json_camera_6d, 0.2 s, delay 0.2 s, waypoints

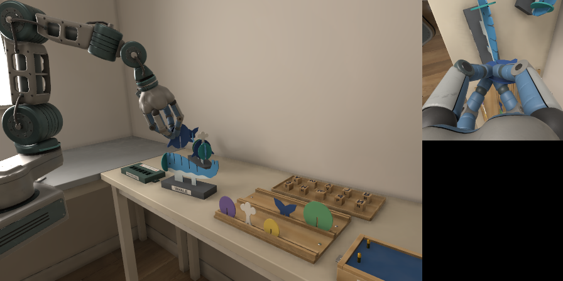R -125 -24 858, 35 83 44, 94 -28 -22, 2, tips 0 -10 156, 11 0 157, 0 11 157, -11 0 156. Base. Camera 383, -6 -97 -24
{"arm": {"position": [-0.125, -0.024, 0.858], "rotation": [0.059, -0.487, 0.871, 0.936, -0.276, -0.218], "gripper": 0.002, "thumb": [0.000, -0.010, 0.156], "index": [0.011, 0.000, 0.157], "middle": [0.000, 0.011, 0.157], "ring": [-0.011, 0.000, 0.156]}, "base": [0.000, 0.000, 0.000]}

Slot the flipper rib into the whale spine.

{"arm": {"position": [-0.142, -0.035, 0.888], "rotation": [-0.083, -0.479, 0.874, 0.947, -0.310, -0.080], "gripper": 0.000, "thumb": [0.000, 0.016, 0.138], "index": [-0.027, 0.000, 0.126], "middle": [0.000, -0.028, 0.126], "ring": [0.023, 0.000, 0.129]}, "base": [0.000, 0.000, 0.000]}
